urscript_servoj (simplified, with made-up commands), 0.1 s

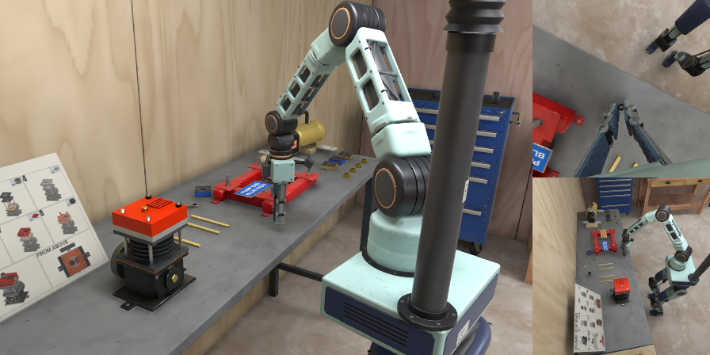R joints 32 38 14 105 -14 39 -64, 486 -177 45, 1 -1 -100, -81 59 -1, 12. Torso joints 397. Base. Camera -294 757 605, 63 -70 -34, -74 -67 2
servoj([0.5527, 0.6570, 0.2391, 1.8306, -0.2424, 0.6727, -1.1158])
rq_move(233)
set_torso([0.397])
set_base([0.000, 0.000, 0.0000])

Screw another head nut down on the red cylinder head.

servoj([0.5232, 0.5987, 0.2895, 1.8620, -0.2618, 0.7054, -1.1723])
rq_move(255)
set_base([0.000, 0.000, 0.0001])
